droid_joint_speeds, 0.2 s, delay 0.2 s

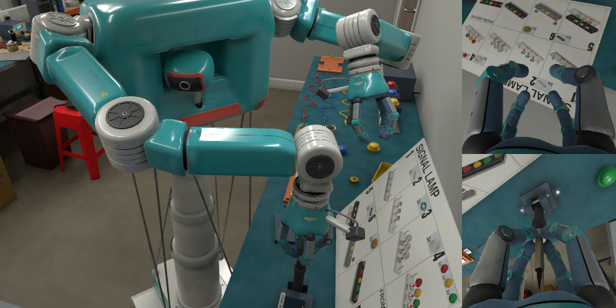R joints 77 10 -64 56 -108 90 -3, 521 -9 967, 0 0 -100, -50 -87 0, 10, tips 0 -12 121, 12 0 121, 0 12 122, -11 0 121. L joints 52 58 -36 131 -119 99 -102, 437 233 1099, 47 -6 -88, -88 -15 -46, 40, tips 0 27 123, 26 0 123, 0 -26 123, -26 0 123. Torso joints 535. Base. Camera 871 -360 1489, -73 42 -54, 51 86 -1

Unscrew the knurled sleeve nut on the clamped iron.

[0.07, 0.04, -0.16, 0.02, 0.14, -0.11, -2.04, 1.00, 0.000, 0.000, 0.000, 0.000, 0.000, 0.000, 0.000, 0.000, 0.000, 0.000, 0.000, 0.000, 0.00, 0.00, 0.00, -0.01, 0.00, 0.00, -0.01, 0.68, 0.000, 0.000, 0.000, 0.000, 0.000, 0.000, 0.000, 0.000, 0.000, 0.000, 0.000, 0.000, 0.000, 0.000, 0.000, 0.00]
